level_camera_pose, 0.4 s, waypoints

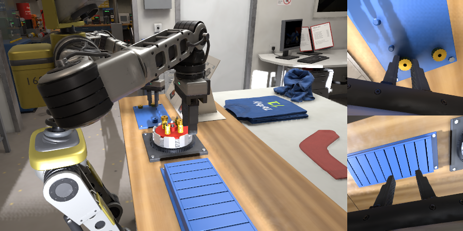R 34 266 597, 0 100 1, -23 0 97, 40. L -107 439 1247, 0 100 0, -91 0 40, 23. Base. Camera 468, -1 37 93, 100 2 0
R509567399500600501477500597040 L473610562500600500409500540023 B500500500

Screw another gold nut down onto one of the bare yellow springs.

R508567399500600500477500597040 L476600552500600500404500529000
